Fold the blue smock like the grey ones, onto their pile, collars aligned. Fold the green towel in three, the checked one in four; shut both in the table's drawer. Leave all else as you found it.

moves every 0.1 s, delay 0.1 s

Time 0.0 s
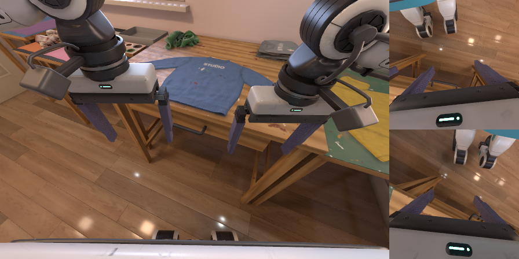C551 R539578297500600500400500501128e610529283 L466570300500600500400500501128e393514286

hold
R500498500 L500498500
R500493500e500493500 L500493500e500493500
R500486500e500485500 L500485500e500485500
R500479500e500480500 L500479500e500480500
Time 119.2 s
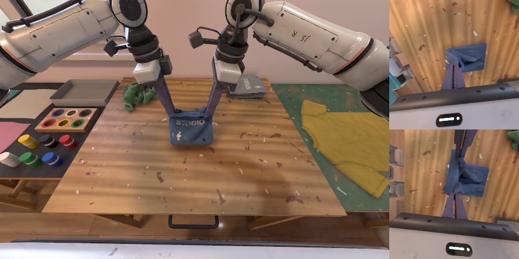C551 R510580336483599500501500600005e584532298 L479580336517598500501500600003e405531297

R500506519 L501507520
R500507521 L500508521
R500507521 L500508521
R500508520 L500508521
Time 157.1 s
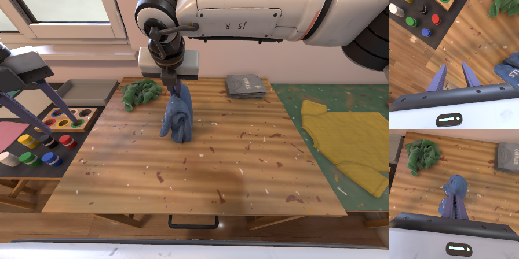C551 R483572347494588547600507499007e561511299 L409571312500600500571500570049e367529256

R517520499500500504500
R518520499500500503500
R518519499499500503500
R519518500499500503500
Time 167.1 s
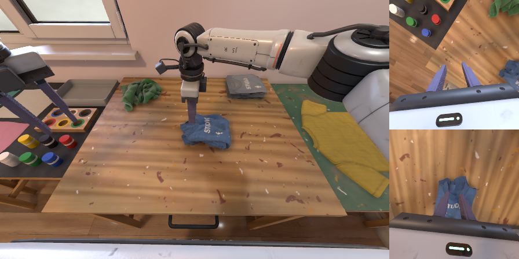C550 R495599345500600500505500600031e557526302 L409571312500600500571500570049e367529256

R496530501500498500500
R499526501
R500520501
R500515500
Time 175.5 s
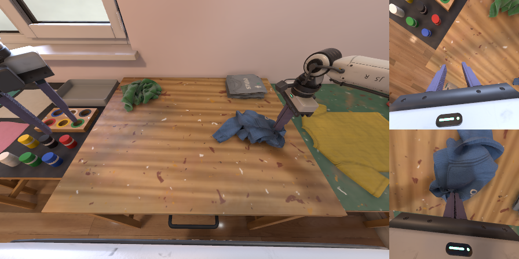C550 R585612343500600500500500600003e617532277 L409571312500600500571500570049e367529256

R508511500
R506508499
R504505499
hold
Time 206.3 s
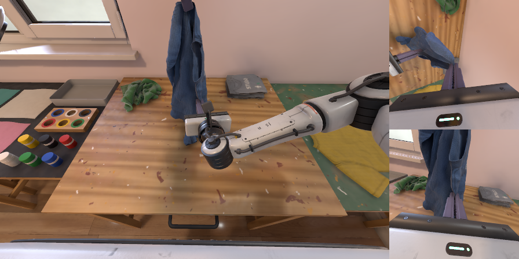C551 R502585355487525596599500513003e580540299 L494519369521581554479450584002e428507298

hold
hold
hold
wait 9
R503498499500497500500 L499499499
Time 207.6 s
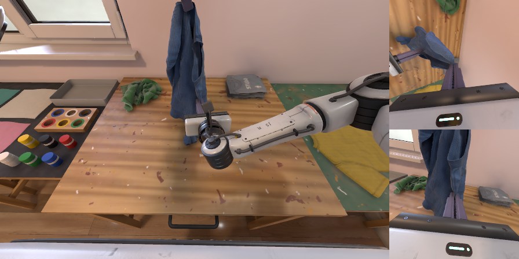C551 R502585356487525596599500514003e580540299 L494519369521581554479450584002e428507298

R506495499499494499500 L498498499
R509492498499490499500 L497498498
R511490498498487499500 L496497497
R513488498498484500500 L495497496
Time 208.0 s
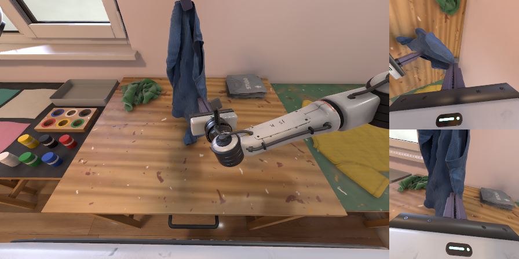C551 R505584355479525594598499522003e588536297 L493518368521581554479450584002e428507298

R514487497498482500500 L494497495
R515487496498482499500 L494497495
R515487496498482499500 L495497496
R513487496498482499500 L494496496
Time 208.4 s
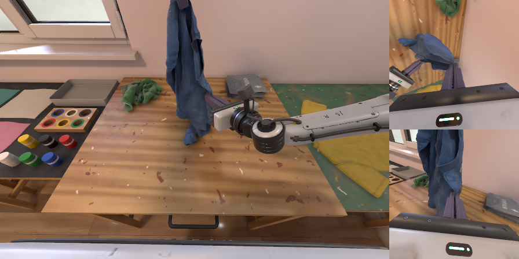C551 R511578354457528585589500545003e608527285 L491517367521581554479450584002e425507298

R512487496498482499500 L494497496499500500500
R510488496498482498500 L494498495499503499500
R507489496498482497500 L493498494499505499500
R505490496498482497500 L492499494500506498500
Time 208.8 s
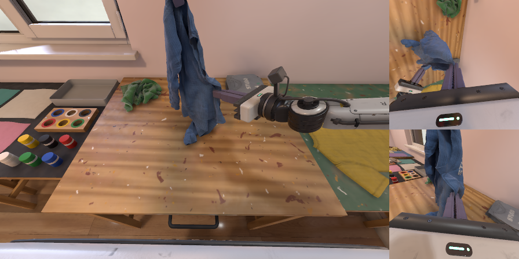C550 R517572352436532570574499567003e620522271 L488516365523582553480451585002e423507297

R504490496498482497500 L493499494500506498500
R504490496498482497500 L493500494499506498500
R504490495498482497500 L494499494499506498500
R504490495499482496500 L493499494499506498500
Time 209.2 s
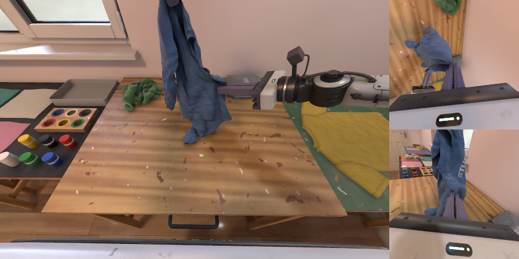C551 R519568351422537550554498584003e622518267 L485515362530581550486451586002e417509297

R505489496499482496500 L493499494499506498500
R505489496498482497500 L493499494499506498500
R504490495498482497500 L493499494500506498500
R504490496498482497500 L492499494500506498500
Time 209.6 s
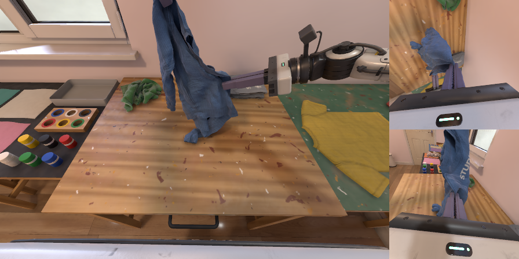C550 R522563349414542527529498596003e620517270 L482515359537581546493453588002e413512296

R505489496498483496500 L492499494499506498500
R505486496500487494500 L492500494499505499500
R505484496502491491500 L492500493500504499500
R505480496504496487500 L491500492
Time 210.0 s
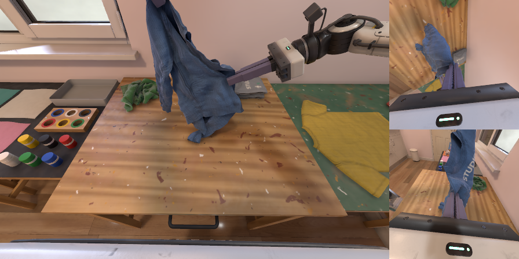C551 R524558348413548506506499600003e614514276 L479515357543580543499453588002e408514295

R505479496506500484500 L490500492
R506478496507502484500 L490501492
R507477497507502484500 L490501492
R507477497507502484500e492474490 L490501493
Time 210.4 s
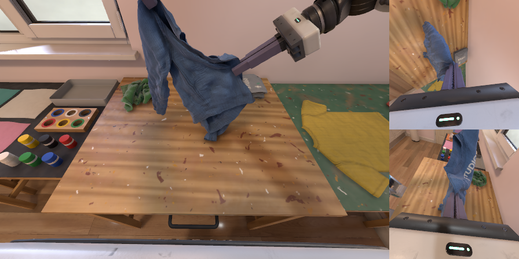C550 R526549346425566509502490599003e611502273 L475515353544579542500453588002e404516294

R506477497506502483500 L490500493
R505477498507502483500 L490500492
R505478498507502484500 L490500492
R505478498507503484500e485477491 L492501493499501498500
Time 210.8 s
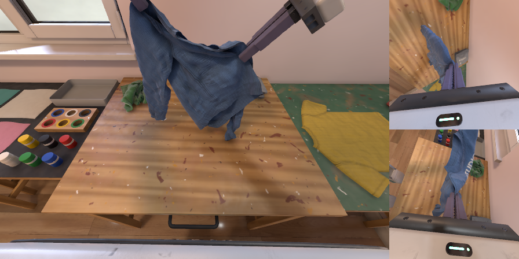C551 R529539345444581518502479598003e606490269 L470515350544579542500453588002e400517292

R505478498507505484500e485480492 L493501494499502497500
R503478499507506485500e485482493 L493501495500503496500
R503478499507506485500e484483494 L494500495500502496500
R503478499508505485500e481481493 L494500495500502496500
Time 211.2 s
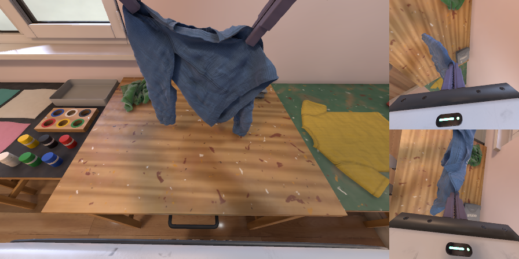C551 R531530344466589530502468595003e599481265 L467515347548578541500453588002e396520290

R503479499508505485500e480482493 L494500495500502496500
R502481498507505486500e481487496 L494500495500502496500
R502483499506505487500e481488497 L495501496500502496500
R503486500504504490500e485491498 L497500497500502497500
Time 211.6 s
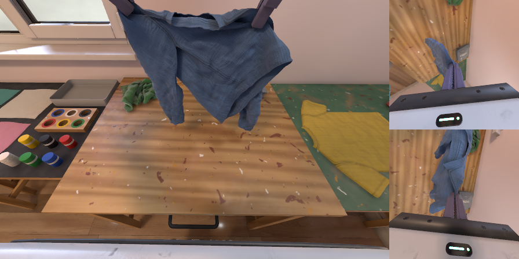C550 R532520344489590542501457591003e591474262 L465516345554574539500453588002e392524288

R502490499503503493500e490495499 L497500497
R501495499 L499500498
hold
hold
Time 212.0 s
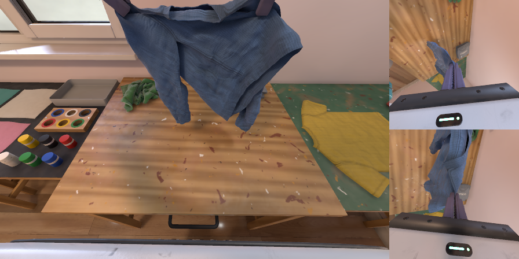C551 R533516343500588547500453588003e586471262 L464516344557573538500453588002e390525286

hold
hold
R501500500501500499500
hold
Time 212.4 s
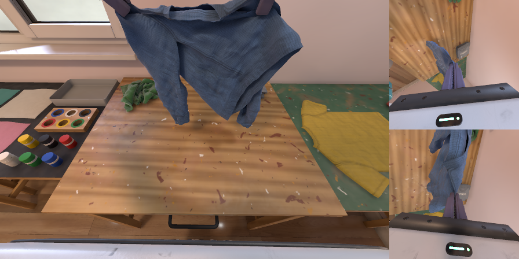C551 R533516344500588547500453588003e586471262 L464516344557573538500453588002e390525286

hold
R500500500
hold
hold
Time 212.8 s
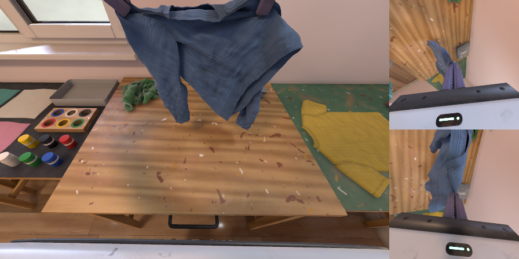C551 R533516344501588547500453588003e586471261 L464516344557573538500453588002e390525286

R500500500500500500500
hold
hold
hold
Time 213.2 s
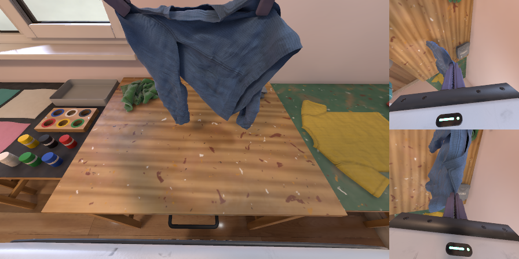C551 R533516344501588547500453588003e586471262 L464516344557573538500453588002e390525286

hold
hold
R500503501499499502500 L500500501
R499507501498498505500 L502500502
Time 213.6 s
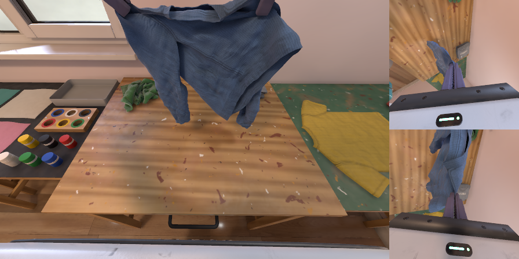C551 R533516344500588547500453588003e586471262 L464516344557573538500453588002e390525286

R499511502496497508500 L504500503
R499514502495496510500 L505499503
R498517502495496512500 L505499504
R497519502494495514500 L506499505
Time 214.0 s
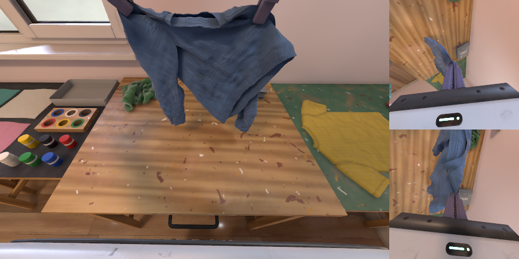C551 R532521344489590542501458591003e592476264 L465516345557573538500453588002e391525287

R498521503493494515500 L507500506
R498521503493494515500 L508500506
R497521503493494515500 L507500506500500499500
R497521503493495515500 L507499505
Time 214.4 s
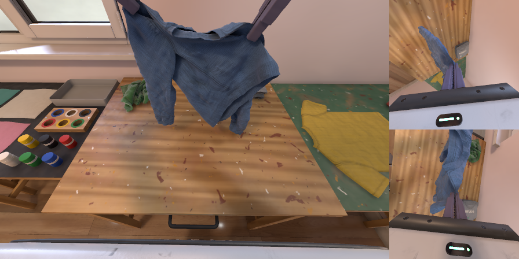C551 R531530345466589531502468595003e601486268 L468516348557573538500453588002e394524289

R496521504493496516500 L508500506500500501500
R496522504493496516500e513525508 L510500507500499503500
R496522504493497516500 L512500508500498504500
R495522505493498516500 L512500508500498504500
